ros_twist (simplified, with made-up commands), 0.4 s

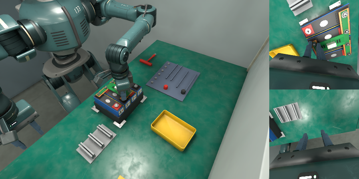R 400 -372 991, 0 0 -100, 8 -100 0, 46. L 459 -34 925, 1 -1 -100, -84 54 -1, 16. Base. Camera 791 -312 1425, -47 49 -73, 76 65 -4

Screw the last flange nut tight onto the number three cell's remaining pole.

right_twist: {linear: {x: 0.000, y: 0.000, z: 0.000}, angular: {x: 0.00, y: 0.00, z: 0.00}}
right_gripper: {position: 0.046}
left_twist: {linear: {x: 0.000, y: 0.000, z: 0.000}, angular: {x: 0.02, y: 0.00, z: 0.08}}
left_gripper: {position: 0.000}
cmd_vel: {linear: {x: 0.000, y: 0.000}, angular: {z: 0.000}}
